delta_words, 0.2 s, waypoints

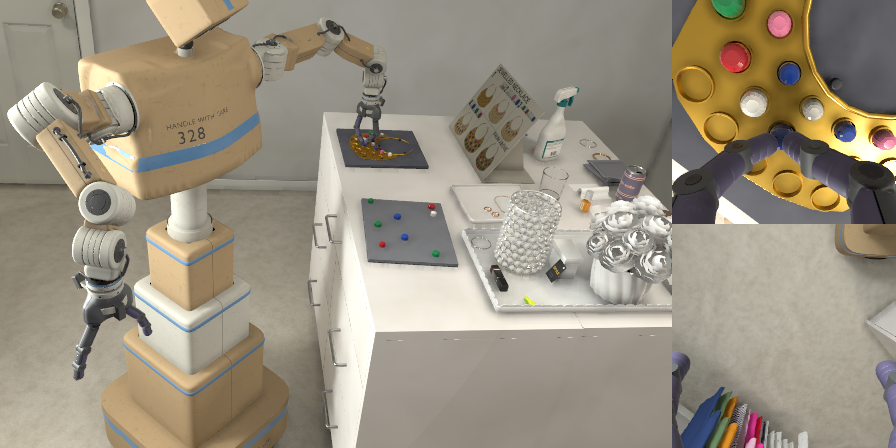R -326 896 852, 0 100 0, 62 0 79, 126, tips 0 -74 146, 0 74 147. L 199 1035 2057, 0 100 1, 82 0 -57, 2, tips 0 7 145, 0 -12 147. Base. Camera 1071, 5 56 83, 100 -9 0

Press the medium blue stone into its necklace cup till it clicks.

R up 1 tipaway 0 L left 2 down 5 tipaway 0 close 2t500497500i500506498 B500500500
